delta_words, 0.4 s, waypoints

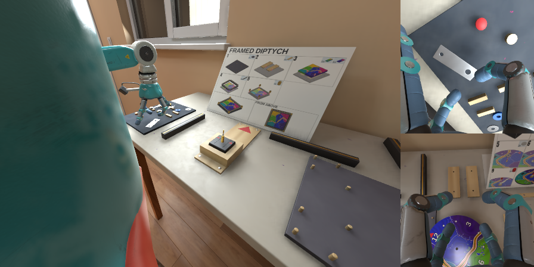R 537 12 -30, 49 72 49, 15 48 -86, 57, tips 0 -35 123, 36 0 123, 0 36 123, -36 0 123. L -182 231 494, -1 100 0, -92 -1 38, 30, tips 0 22 111, 92 0 112, 0 -22 111, -96 0 108. Base. Head 57 33. Camera 1116, 0 54 84, 100 0 0

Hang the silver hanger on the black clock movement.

R right 0 open 1t500500499i500500500m500500500r500500500 L left 1 down 28 away 1 tipaway 0 close 1t500500500i503500497m500500500r500500500 B500500500
